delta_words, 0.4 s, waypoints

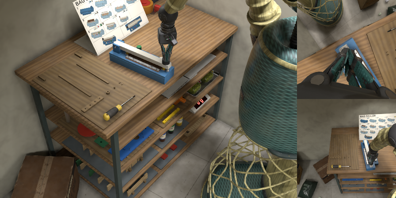R 89 1133 1445, 0 100 0, -99 0 -11, 4. Base. Camera 1276, 0 70 71, 100 0 0

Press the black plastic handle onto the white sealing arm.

R right 1 down 20 away 1 tipaway 0 close 3 B500500500
